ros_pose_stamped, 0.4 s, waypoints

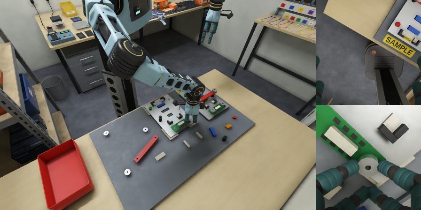R 495 -225 62, 8 2 -100, -24 97 0, 18, tips 19 -17 130, 19 17 131, -19 5 130, -19 -5 130. L 436 183 315, 0 0 -100, 0 -100 0, 112, tips 19 66 131, 19 -66 131, -19 -66 131, -19 66 131. Base. Camera 550 -733 716, -29 60 -75, 91 42 -1
right_pose: {position: {x: 0.4951, y: -0.2252, z: 0.0619}, orientation: {x: -0.121, y: 0.992, z: 0.006, w: 0.041}}
right_gripper: {position: 0.0180}
right_thumb: {thumb_x: 0.0193, thumb_y: -0.0171, thumb_z: 0.1297}
right_index: {index_x: 0.0186, index_y: 0.0171, index_z: 0.1306}
right_middle: {middle_x: -0.0186, middle_y: 0.0045, middle_z: 0.1298}
right_ring: {ring_x: -0.0186, ring_y: -0.0046, ring_z: 0.1297}
left_pose: {position: {x: 0.4362, y: 0.1825, z: 0.3148}, orientation: {x: -1.000, y: 0.000, z: 0.001, w: 0.000}}
left_gripper: {position: 0.1117}
left_thumb: {thumb_x: 0.0186, thumb_y: 0.0661, thumb_z: 0.1310}
left_index: {index_x: 0.0186, index_y: -0.0662, index_z: 0.1310}
left_middle: {middle_x: -0.0186, middle_y: -0.0662, middle_z: 0.1310}
left_ring: {ring_x: -0.0186, ring_y: 0.0662, ring_z: 0.1310}
base: {forward: 0.0000, left: 0.0000, turn_left: 0.000}

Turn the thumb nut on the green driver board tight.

right_pose: {position: {x: 0.4950, y: -0.2279, z: 0.0622}, orientation: {x: -0.041, y: 0.998, z: 0.002, w: 0.040}}
right_gripper: {position: 0.0033}
right_thumb: {thumb_x: 0.0191, thumb_y: 0.0092, thumb_z: 0.1165}
right_index: {index_x: 0.0186, index_y: -0.0246, index_z: 0.1016}
right_middle: {middle_x: -0.0186, middle_y: -0.0314, middle_z: 0.0998}
right_ring: {ring_x: -0.0186, ring_y: 0.0306, ring_z: 0.0991}
left_pose: {position: {x: 0.4359, y: 0.1829, z: 0.3149}, orientation: {x: -1.000, y: 0.000, z: 0.001, w: 0.000}}
